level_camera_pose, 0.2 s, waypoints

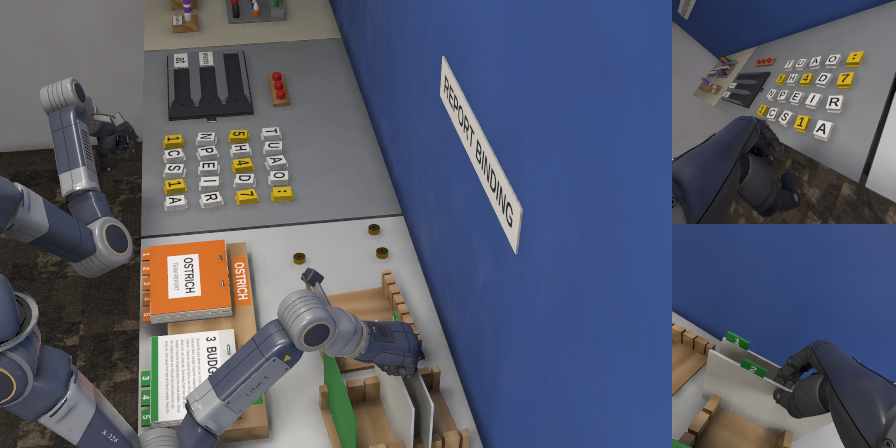R 86 1121 1185, 13 96 24, 96 -19 23, 0, tips 15 40 124, 23 54 125, 6 54 125, -10 41 62, -21 40 56. L -453 1137 1808, 0 100 0, -45 0 -89, 17, tips 17 -24 106, 17 -70 107, 6 -44 74, -10 -40 66, -22 -40 59. Base. Camera 2135, 0 58 81, 100 0 0
R522780546513596524596481523000t500500500i500500500m500500500r500500500l500500500 L387784702500600500455500411017t500500500i500500500m500500500r500500500l500500500 B500500500

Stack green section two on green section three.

R522780546514596524595481523000t503522490i498488495m499491495r500500497l501501498 Lm500500499
